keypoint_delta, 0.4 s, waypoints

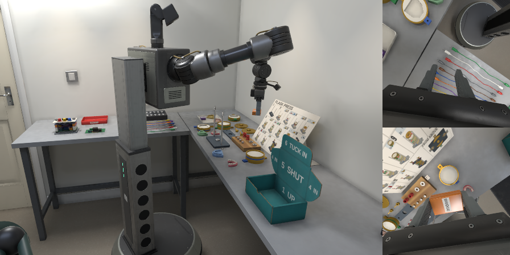R 349 353 1320, 1 100 0, -28 1 -96, 64. L -126 412 1856, 10 99 -14, -84 0 -55, 40. Base. Camera 624, 0 32 95, 100 0 0

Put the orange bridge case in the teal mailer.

R500500500500500496501501505 L500500501500501499499501500 B472503393
